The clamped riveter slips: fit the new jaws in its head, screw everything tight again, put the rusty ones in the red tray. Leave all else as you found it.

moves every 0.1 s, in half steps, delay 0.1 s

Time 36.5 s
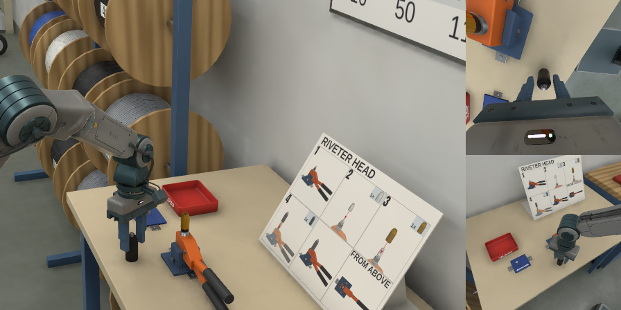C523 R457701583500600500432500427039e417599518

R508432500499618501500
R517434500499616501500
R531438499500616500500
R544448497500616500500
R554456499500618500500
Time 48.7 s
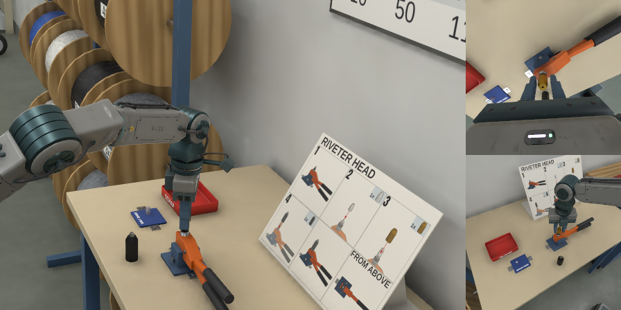C523 R486686580500600500490500400028e428612517

R499498501500624500500
R500500500500626500500e486490517
R501498499500626500500
R500500500500626500500
R500500500500624500500
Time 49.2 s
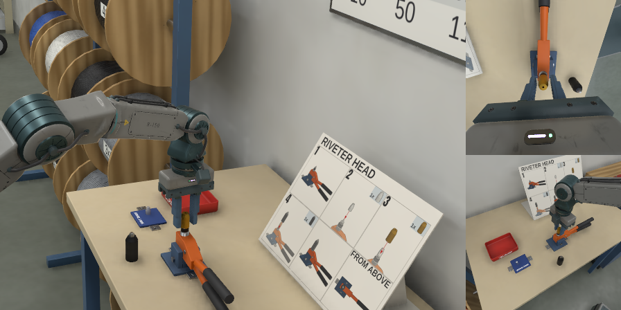C523 R486686581500600500408500460028e424609521

R499500501500624500500
R500500500500626500500
R500500500499626501500
R500500500499624501500
R500500500500624500500
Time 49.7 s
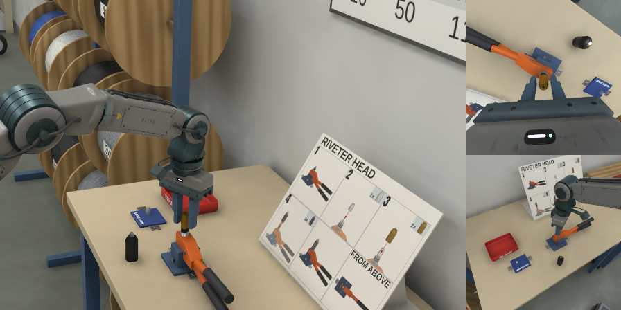C523 R486686581500600500424500565028e419607527

R500498500500626500500
R500498500500626500500e488498516
R501500501500624500500
R500502500500624500500
R499500501500624500500
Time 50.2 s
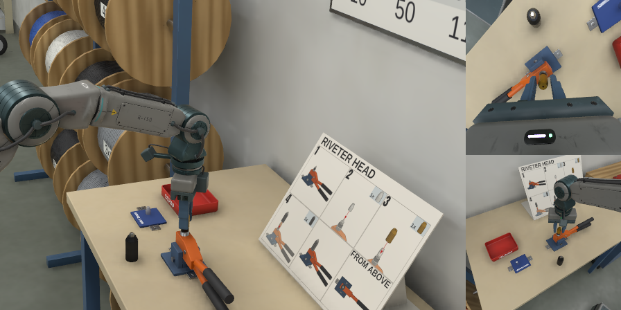C523 R486686581500600500525500597028e416606532

R500500500500626500500
R501500499500626500500
R500500500500626500500
R499500501500624500500
R500500500500598500500
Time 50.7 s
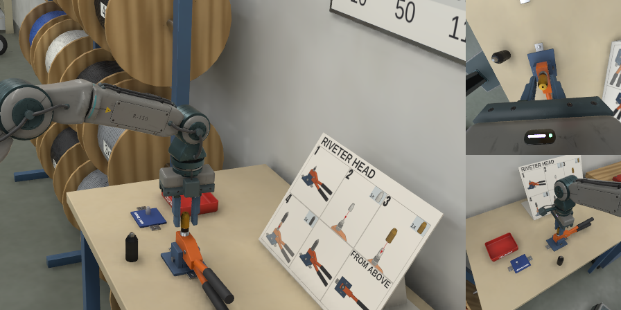C523 R486686581500600500598500520028e412607538

R500500500500550500500
hold
hold
R500500500499500499472
hold
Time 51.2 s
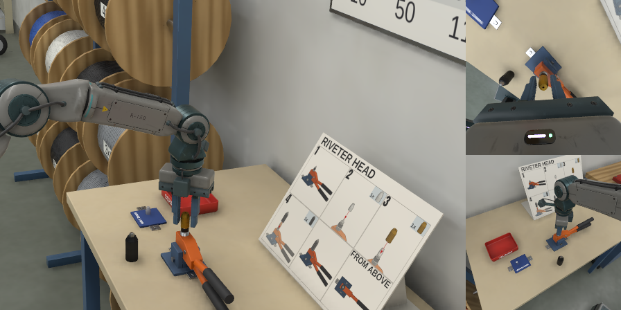C523 R486686581500600500597500475028e410607541

hold
hold
R500500500500492500500
R500500500500450500500
R500500500500404500500
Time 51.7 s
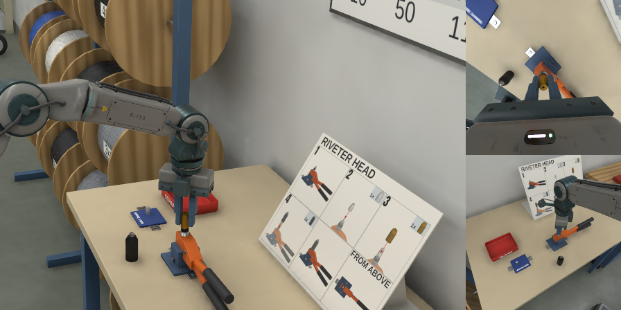C523 R486686581500600500597500477018e410607541

R501500499500380500500
R501500499500376500500
R501500499500376500500
R501500499500374500500
R501500499500374500500e520500473
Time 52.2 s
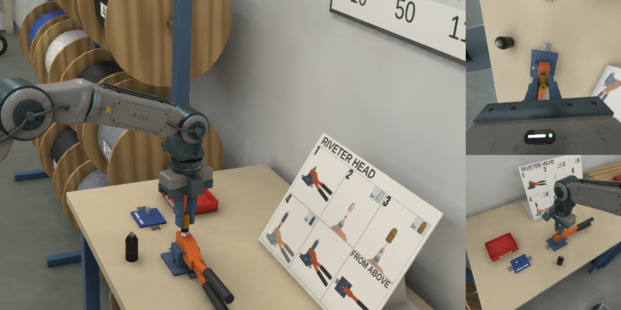C523 R485686581500600500573500568018e413606536

R501500499500376500500
R503500500500376500500
R503500500499374499500
R503500500500374500500
R503500500500376500500
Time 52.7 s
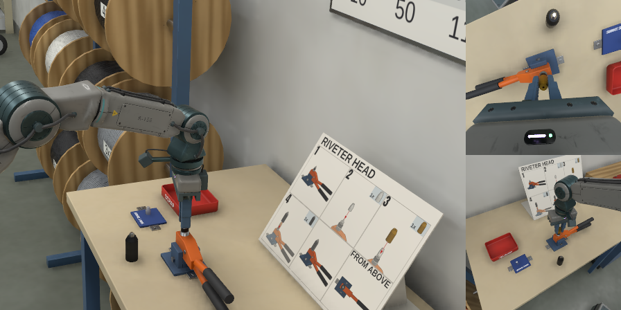C523 R485686581500600500470500595018e417606529

R503500500500376500500
R503500500500374500500
R503500500500374500500
R501500501500374500500
R501500501500376500500e521510475
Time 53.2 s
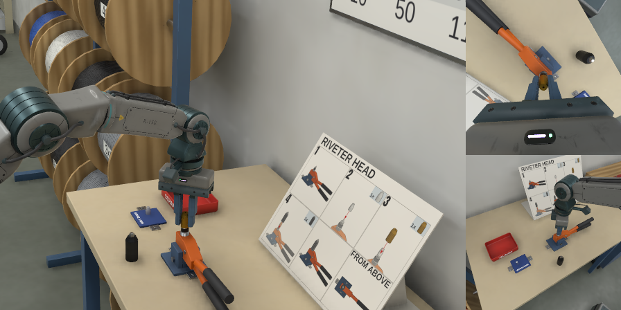C523 R486686581500600500401500515018e422608524

R500500500500376500500
R500500500500374500500
R500500500500374500500
R500500500500374500500
R499500499500384500500
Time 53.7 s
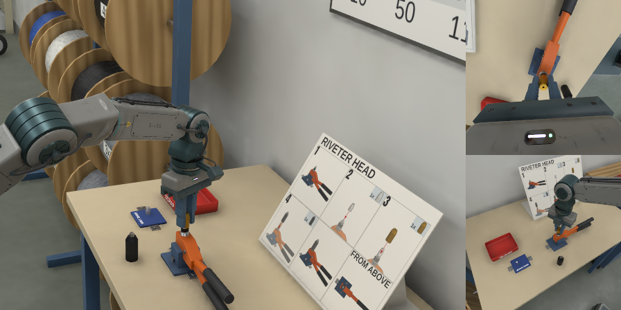C523 R486686581500600500444500417018e426610519

R499500499500424500500
hold
hold
hold
R499500499500500500510
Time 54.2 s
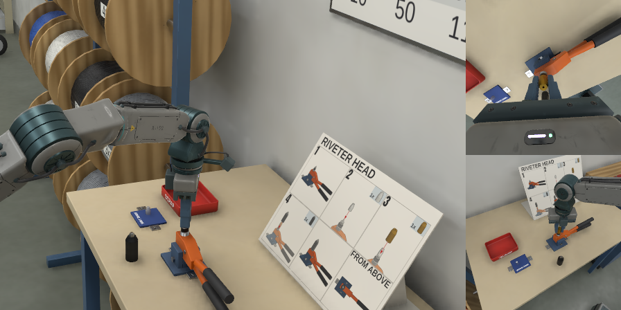C523 R486686581500600500496500400018e428612516

hold
hold
hold
R500500500500528500500
R500498500500576500500
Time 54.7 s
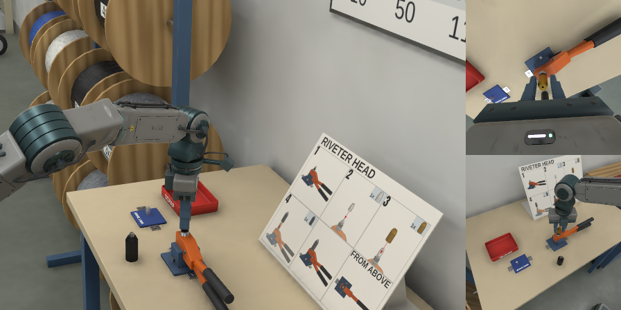C523 R486686581500600500495500400028e428612516

R500498500500612500500
R500500500500624500500
R500500500500624500500e486492517
R500500500500624500500
R499500501500624500500
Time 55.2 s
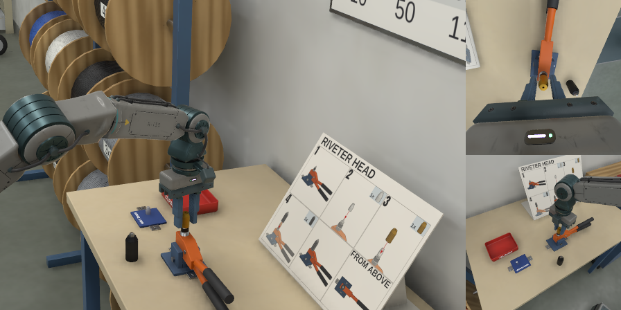C523 R486686581500600500414500450028e425609520

R500500500500626500500
R500498500500626500500
R500498500500626500500
R500500500500624500500
R500500500500624500500
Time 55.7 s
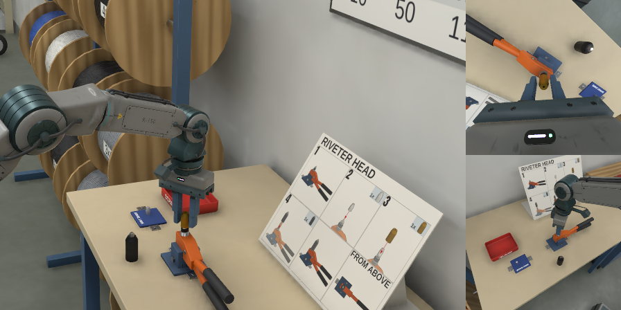C523 R486686581500600500417500556028e420607526

R500500500500624500500
R499500501500626500500
R499500501500626500500e489500517
R500500500500626500500
R501500499500624500500
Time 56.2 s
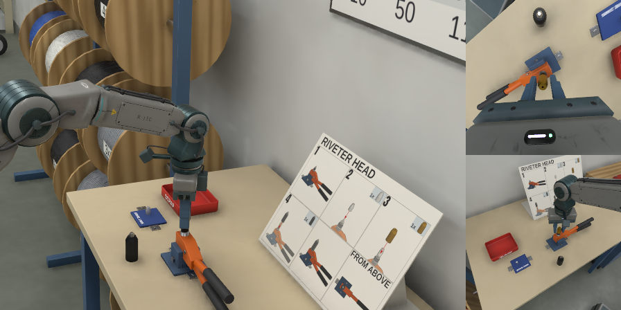C523 R486686581500600500514500599028e416606531

R500500500500624500500
R500500500500624500500
R500500500500626500500
R499500501500626500500
R499500501500624500500
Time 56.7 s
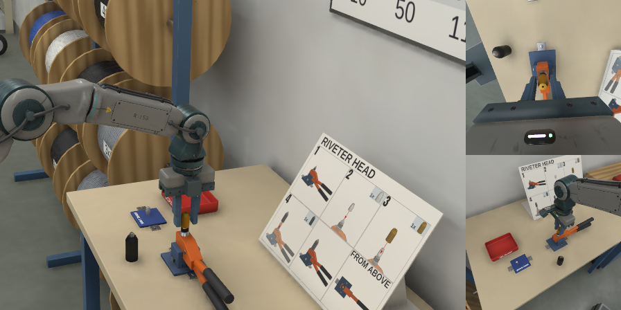C523 R486686581500600500595500531028e412607537

R500500500500598500500
R501500499499550499500
R501500499499514499500
hold
hold
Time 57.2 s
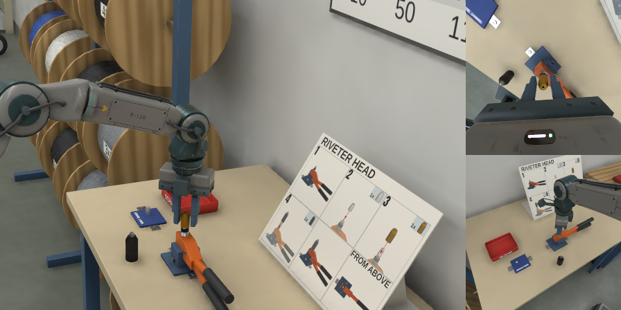C523 R486686581500600500597500475028e410607541

R499500501500500500472
hold
R500500500
hold
R500500500500472500500
R500500500500426500500
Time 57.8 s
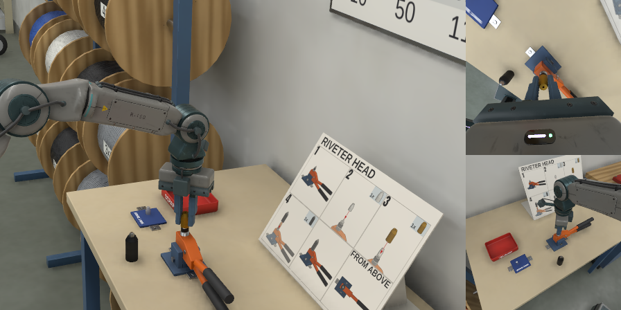C523 R486686581500600499597500475017e410607541

R500500500501390501500
R500500500501378501500
R501500499500374500500
R501500499500374500500
R501500499501376501500
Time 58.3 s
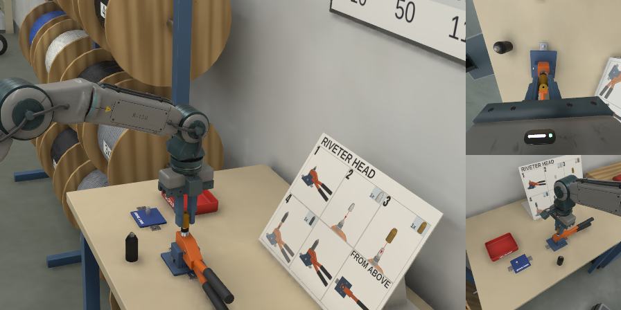C523 R485686581500600500580500560017e413606536

R501500499500376500500
R501500499500374500500e520502473
R501500499499374501500
R501500499500374500500
R501500499500376500500
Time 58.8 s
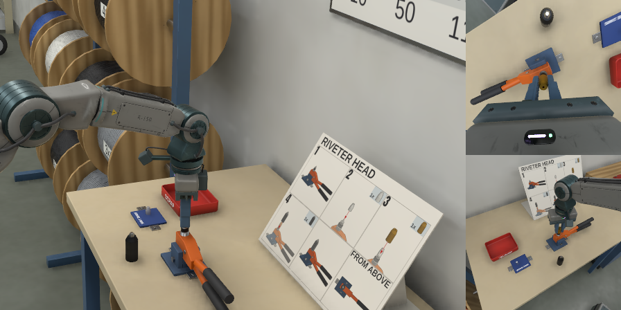C523 R485686581500600500481500598017e417606530

R500500500500376500500
R500500500500374500500
R500500500500374500500
R500500500500374500500
R500500500500376500500
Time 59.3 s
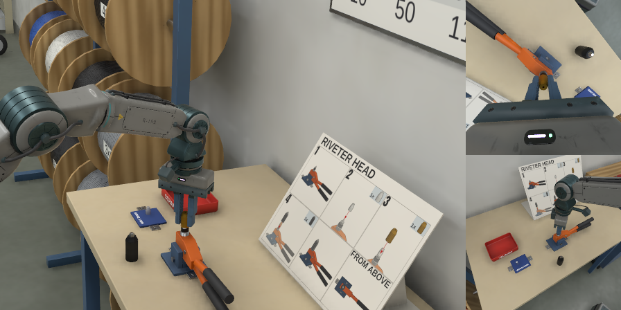C523 R486686581500600501403500526017e421607524

R501500499500376500500
R501498499500374500500
R501498499500374500500e522512477
R500496500500376500500
R500494500500376500500
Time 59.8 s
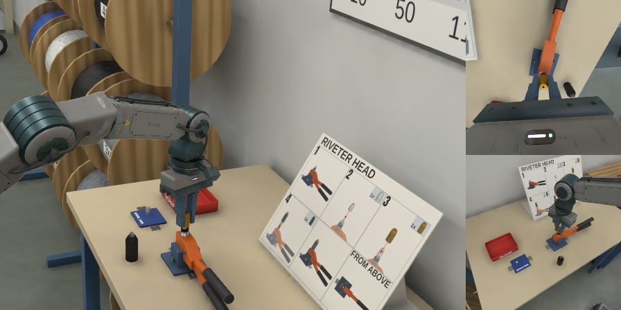C523 R486685581500600500435500424017e426610519

R499496499500402500500
R499498499500448500500
hold
hold
hold
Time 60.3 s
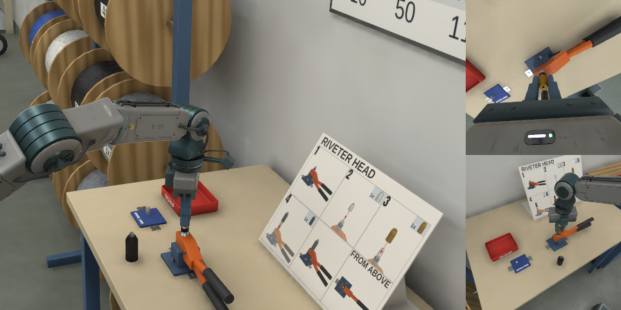C523 R486685580500600500496500400017e428612516

R500480500
R500458500500498500500
R499440501500496500500
R493442507500494500500
R471462528500494500500
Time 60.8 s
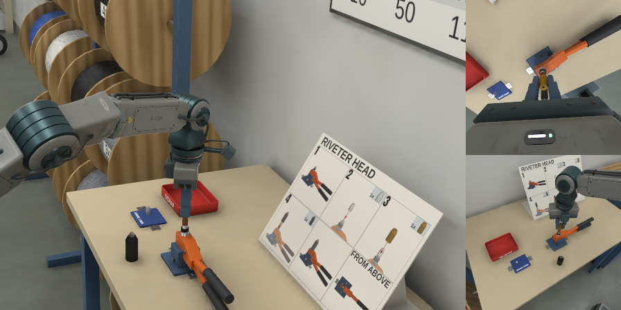C523 R486677580500600500498500400017e427610517

R446492551500492500500
R432528565500492500500
R431558567500492500500
R441584557500492500500e502520527
R450598547500490500500
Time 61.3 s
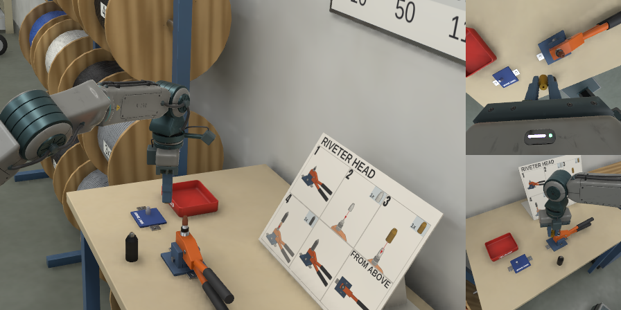C523 R473678593500600500504500400017e423608523

R467606532500490500500
R479604519500492500500
R490586507501494501500
R497560503503494500500
R500536500501496499500
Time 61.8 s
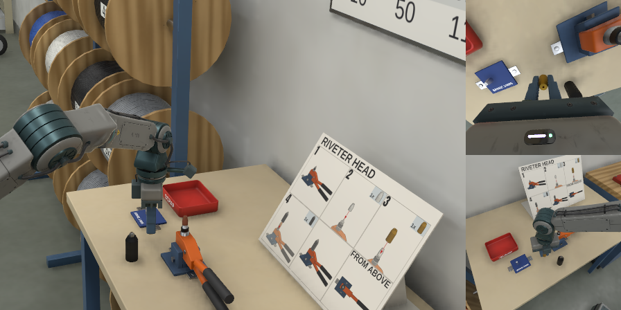C523 R465704601500600500512500401017e426617528

R500522500
hold
hold
hold
R500502500
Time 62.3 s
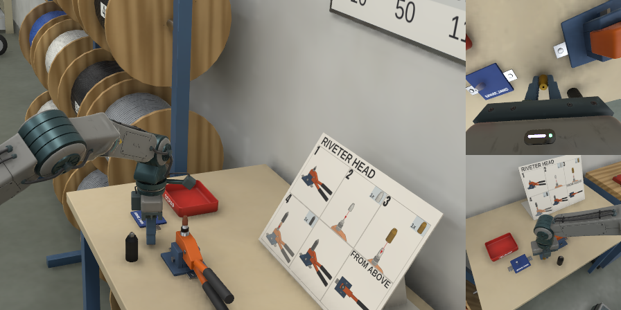C523 R465709601500600500513500401017e427619529

R500504500
R500500500
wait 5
R500500500500500500513
hold
hold
R500484500
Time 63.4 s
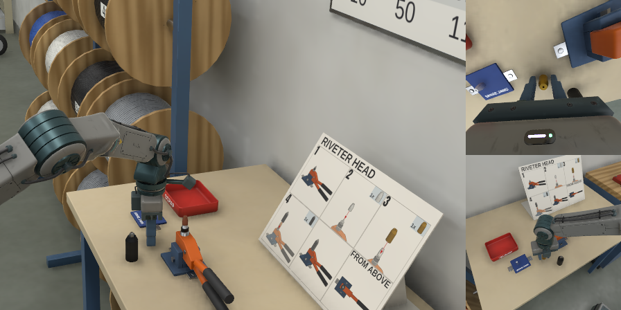C523 R465709601500600500513500401030e427619529

R500462500
R504430496500504500500
R508404491500506500500
R522390480500508500500
R536392465500508500500
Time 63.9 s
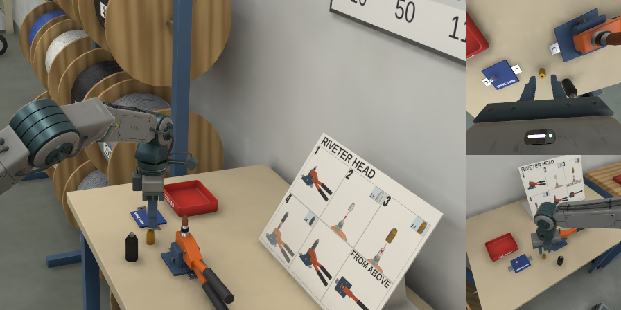C523 R466694600501600500511500401030e425613527

R555408448499510501500
R569426436499510501500
R572456433499510501500
R569484436500510500500
R548518455500510500500
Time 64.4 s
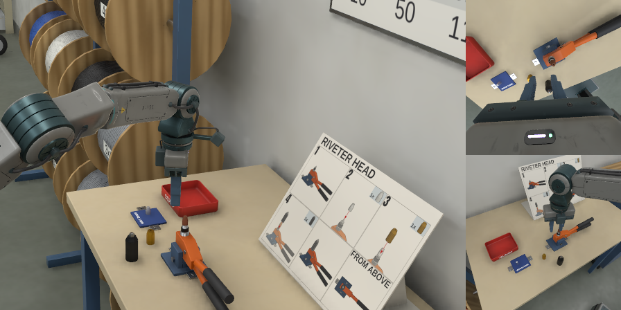C523 R481675585500600500502500400030e424609520

R523542478500508500500
R504550496500506500500
R500542500
R500526500
hold
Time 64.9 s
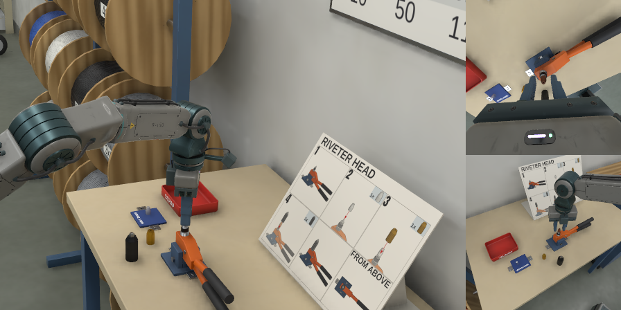C523 R486684581500600500497500400030e428612517

hold
hold
hold
R500500500500500500470
hold
hold
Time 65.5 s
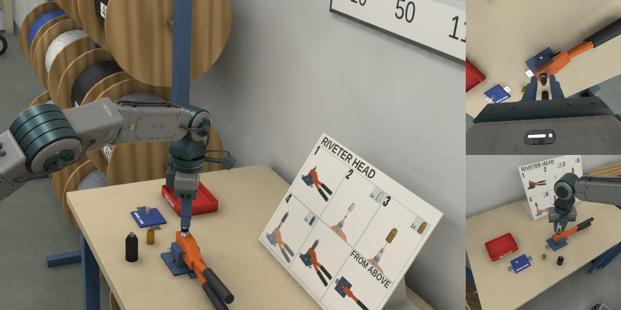C523 R486685581500600500497500400012e428612517

hold
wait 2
R500482500503500497500
R500466508506500494500
R500454541510496490500
R501462581514490488500
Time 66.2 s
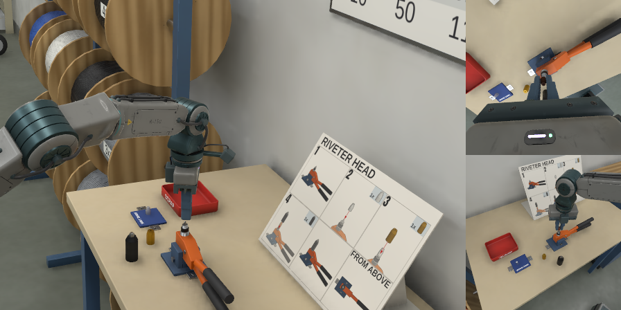C523 R486680582503600503497503400011e427610516

R502480615518488484500
R502500632522488480500
R501516639522486477500
R502524640523484475500
R504534636522486474500
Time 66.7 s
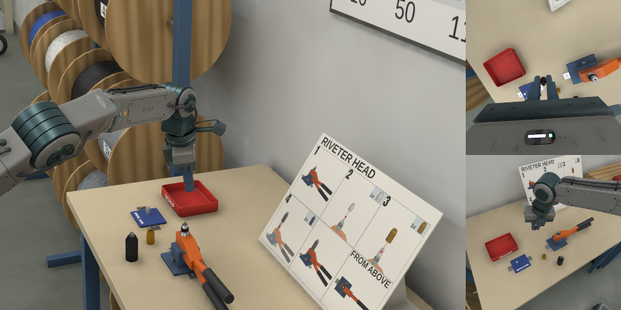C523 R487678613517596520510518402011e425615529

R502544632522486474500
R501556624519488477500
R502566609516490480500
R502566576512494484500
R501556542510496490500
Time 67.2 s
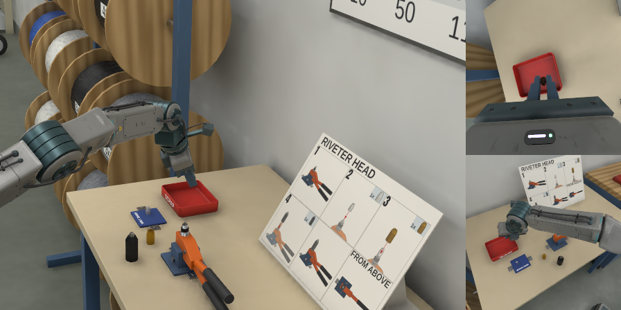C523 R488692644532587537525530408011e421631548

R502532516
R501514501501498499500
R500502500
hold
R500504500
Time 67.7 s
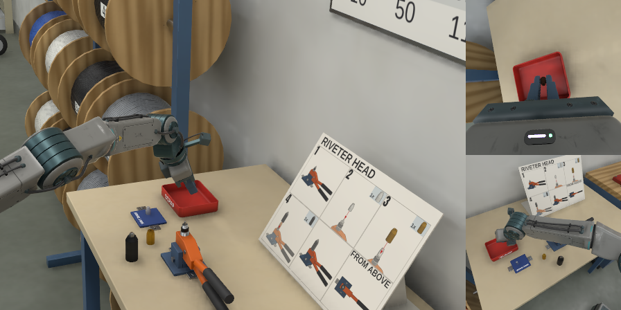C523 R488697647534585540528532409011e421636550

R500524500e508514497
R500542500
R501548499
R501538499
R499520499
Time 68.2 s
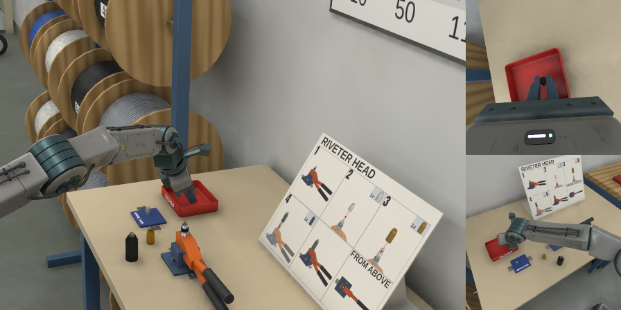C523 R488705647534585540527532409011e422639550

hold
hold
hold
R500500500500500500514
hold
hold
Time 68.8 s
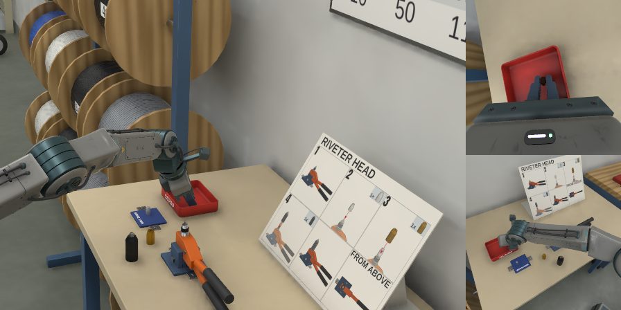C523 R488707647534585540527532409013e423640550

hold
R500490500497500503500
R499472499492500506500
R496462496487498507500
R491466495486498509500
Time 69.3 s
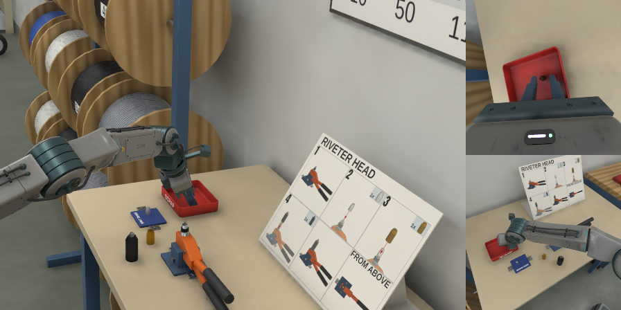C523 R488705647533587538527530408025e422641552

R487472493486498512500
R486476495488498510500
R480482489488498510500e463550548
R464490480483498512500e482504513
R450496474482498513500
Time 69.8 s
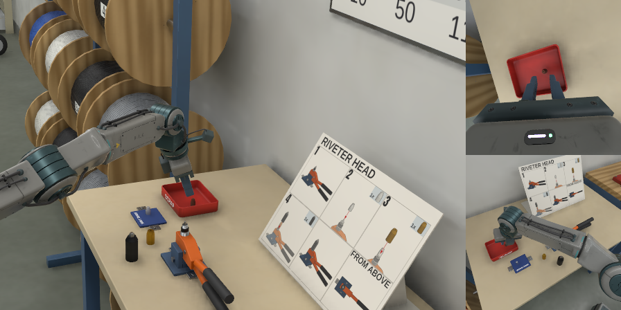C523 R485697645524593528526522406025e415650561

R448494470482498513500
R438502466479498516500
R420514463475496520500
R418522458474496522500
R440528468478496518500
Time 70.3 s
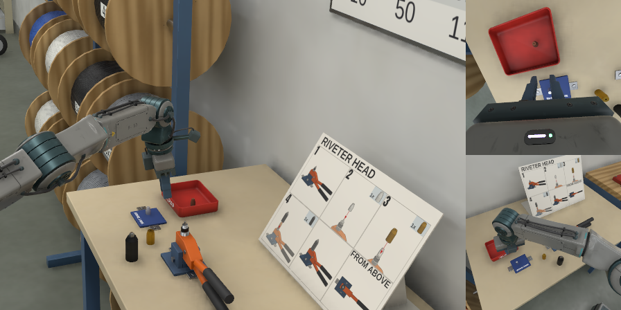C523 R469698638510599511527508404025e416640557

R464526483486498512500
R486516492
hold
hold
R500500500
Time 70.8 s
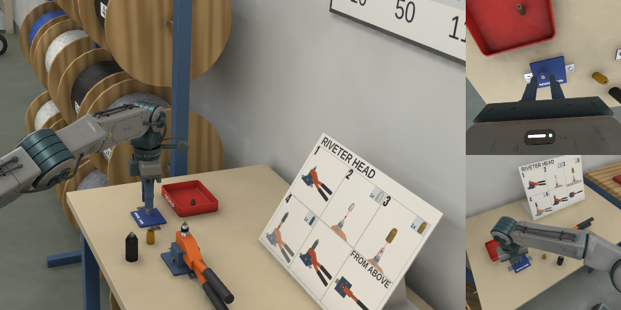C523 R460703633501600501528501404025e416639557

hold
hold
R503510500499500501500
R503522500
R503530500
R503526500
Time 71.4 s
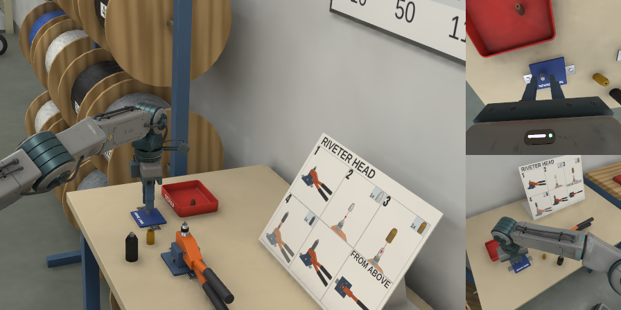C523 R461705633500600500528500404025e416641558

R500516500
hold
hold
hold
R500500500499498501475
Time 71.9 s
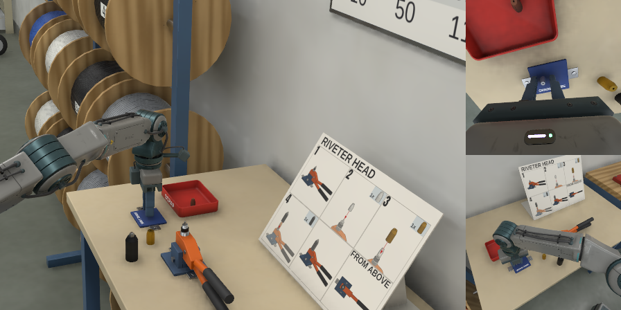C523 R461708633500600500528500404025e416643558

hold
R500500500500500500500
hold
hold
hold
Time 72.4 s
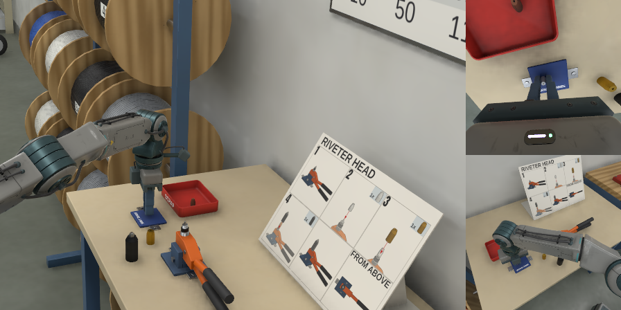C523 R461708633500600500528500404011e416643558

R501476499500502500500
R503450494500504500500
R512418476500508500500
R523404453500512500500
R538404428500516500500e529426434
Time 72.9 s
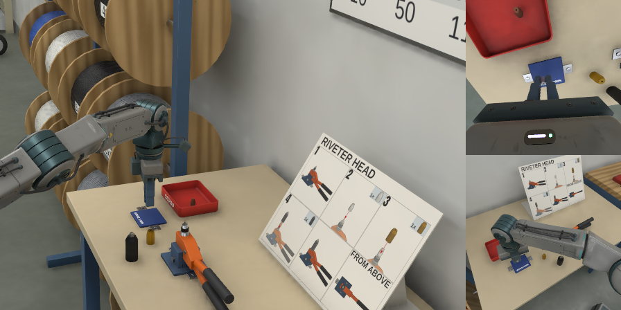C523 R462699632500600500525500403011e416639557

R543418411499518501500
R551434400500518503500
R552446392501518501500
R554458388500518500500
R555470387499518501500
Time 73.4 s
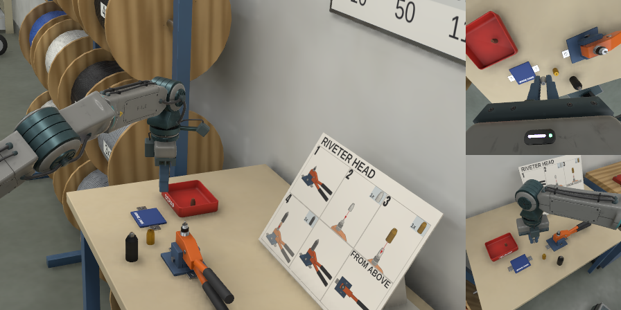C523 R473679609500600501510501401011e423620536

R556488388499516501500
R552504395500514500500
R536524427500510500500
R517534461500506500500
R505528489
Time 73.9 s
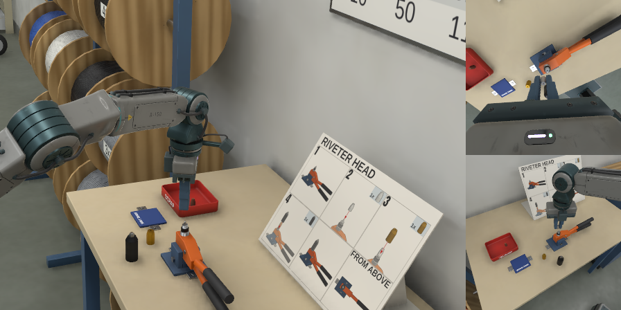C523 R485678582500600501497501400011e427611517

R503510497
hold
R500500500
hold
R499504499
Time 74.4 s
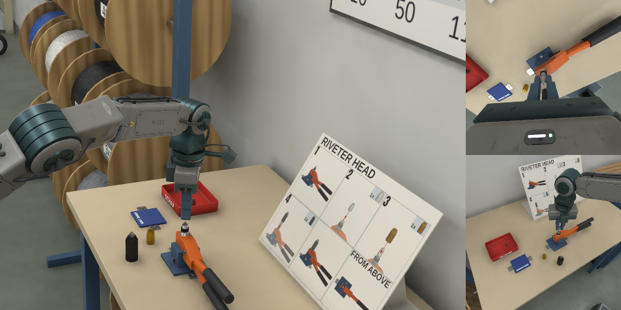C523 R486681581500600500496500400011e428611516

R500510500
R500514500
R500512500
R500512500
R500512500
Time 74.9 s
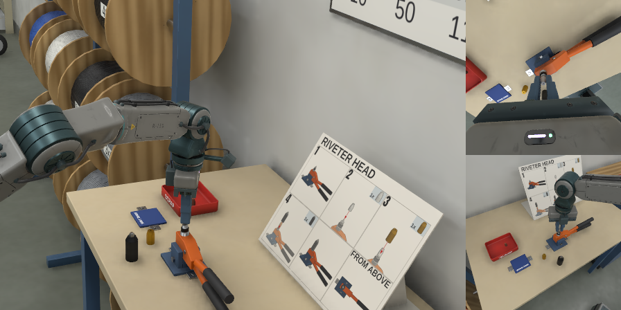C523 R486684581500600500496500400011e428612516

hold
hold
R500502500497500500528
hold
R500502500500500500500
